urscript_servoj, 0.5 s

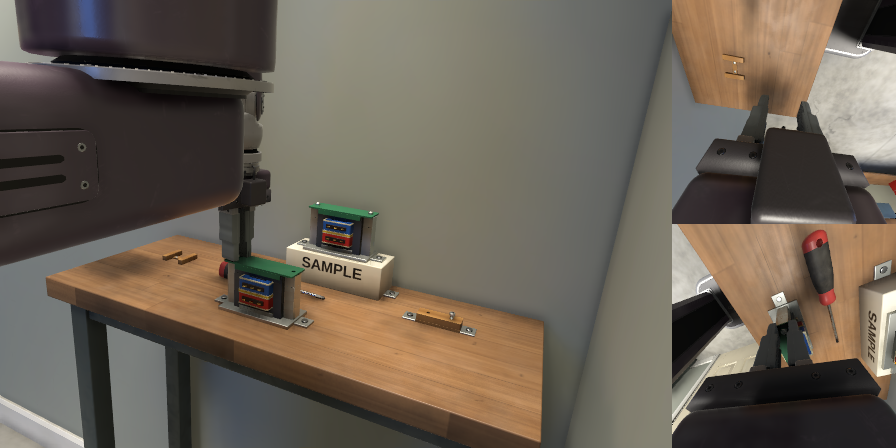R joints -30 44 28 90 0 18 132, 396 6 91, 0 0 -100, 98 -20 0, 15. L joints 4 23 39 103 -1 15 -93, 381 213 148, -1 0 -100, -100 0 1, 43. Torso joints 851. Base. Camera -141 -394 323, 88 39 -27, 42 -90 7
servoj([-0.5283, 0.7697, 0.4961, 1.5682, -0.0070, 0.3108, 2.3061]) # right
rq_move(215) # right
servoj([0.0705, 0.3993, 0.6794, 1.8018, -0.0214, 0.2647, -1.6238]) # left
rq_move(139) # left
set_torso([0.851])
set_base([0.000, 0.000, 0.0000])

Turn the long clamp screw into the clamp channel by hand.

servoj([-0.5337, 0.7708, 0.4945, 1.5630, -0.0241, 0.3201, 1.1463]) # right
